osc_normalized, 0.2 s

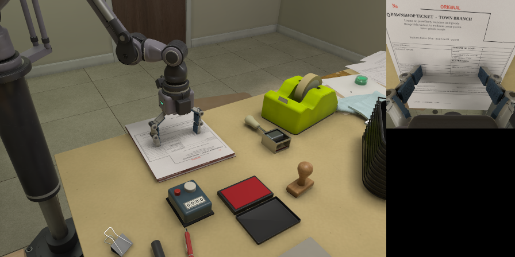R 511 12 11, 0 0 -100, -71 -70 0, 106. Camera 723 -610 500, -21 79 -57, 96 27 1

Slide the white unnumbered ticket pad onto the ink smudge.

[0.114, 0.010, -0.006, 0.000, 0.000, 0.000, -1.00]
